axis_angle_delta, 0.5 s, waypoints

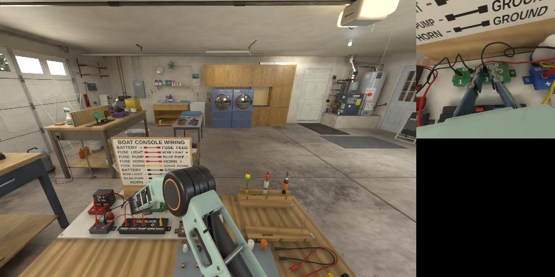R 662 431 69, 73 10 -67, 15 -99 0, 19. Base. Camera 13 136 682, 94 1 -34, 1 -100 0

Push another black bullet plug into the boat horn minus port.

position: -0.4 -0.1 0.9; rotation: -0.07 0.07 -0.99 0.2; gripper: 2.6
base: 0.0 0.0 0.0
